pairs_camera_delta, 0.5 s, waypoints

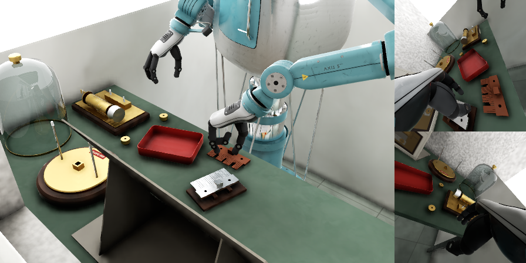R -96 -168 1158, 1 82 57, -89 27 -37, 55, tips 15 12 124, 21 82 126, 4 82 125. L 68 41 892, 2 82 57, 99 7 -13, 14, tips 15 -26 124, 15 -68 126, 7 -43 72. Base. Camera 617, -1 -82 -57

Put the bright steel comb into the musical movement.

R: position x=+0 y=+0 z=+0 grip=+1 thumb thumb_x=+0 thumb_y=-1 thumb_z=+0 index index_x=+0 index_y=+1 index_z=+0 middle middle_x=+0 middle_y=+0 middle_z=+0 | L: position x=-16 y=+31 z=-41 rotation rx=+0.4 ry=+25.0 rz=+17.5 grip=+1 thumb thumb_x=+0 thumb_y=+1 thumb_z=+0 index index_x=+0 index_y=+0 index_z=+0 middle middle_x=+0 middle_y=+0 middle_z=+1 | base forward=+0 left=+0 turn_left=+0.0
